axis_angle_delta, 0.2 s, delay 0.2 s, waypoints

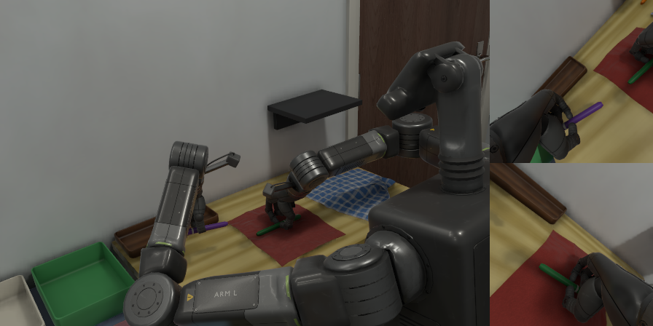R 531 0 0, 0 0 -100, 100 -5 0, 2, tips 18 33 106, 20 57 108, 6 45 62, -10 43 56, -22 42 51. L 541 233 77, -21 4 -98, -96 18 21, 2, tips 18 -34 106, 18 -57 108, 7 -45 63, -10 -43 56, -22 -42 51. Base. Camera -319 650 672, 76 -50 -41, -58 -81 -8

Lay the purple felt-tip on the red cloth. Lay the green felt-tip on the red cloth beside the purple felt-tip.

right position: 0.0 0.0 0.1; rotation: -0.86 0.51 0.07 0.2; gripper: 0.4; thumb: 0.0 -0.2 0.0; index: 0.0 0.1 0.0; middle: 0.0 0.0 0.0; ring: 0.0 -0.1 0.0; little: 0.1 0.0 0.0
left position: 0.0 -0.1 0.0; rotation: -0.69 0.05 -0.72 0.5; gripper: 0.0; thumb: 0.0 -0.3 -0.2; index: 0.1 0.7 -0.4; middle: 0.0 0.0 0.0; ring: 0.0 0.1 0.0; little: 0.1 0.1 0.0
base: 0.0 -0.1 0.0
